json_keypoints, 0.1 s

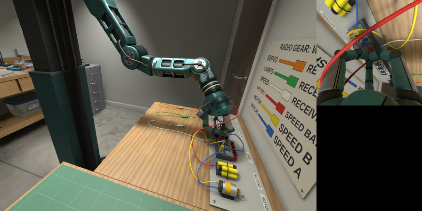R 632 -185 57, 34 -6 -94, -32 93 -18, 0, tips 0 -7 137, 5 3 137, -6 3 138. Base. Camera 457 -636 353, -12 90 -42, 99 15 5
{"arm": {"points": [591.7, -178.0, 169.4, 635.7, -194.4, 58.5, 629.2, -175.8, 55.0], "thumb": [0.0, -7.3, 136.9], "index": [5.1, 3.0, 137.1], "middle": [-5.9, 3.4, 137.6]}, "base": [0.0, 0.0, 0.000]}

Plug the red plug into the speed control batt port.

{"arm": {"points": [590.9, -178.4, 163.3, 634.7, -194.8, 52.4, 628.2, -176.2, 48.9], "thumb": [0.0, 3.6, 129.2], "index": [-8.8, -5.0, 125.6], "middle": [8.7, -5.4, 125.1]}}
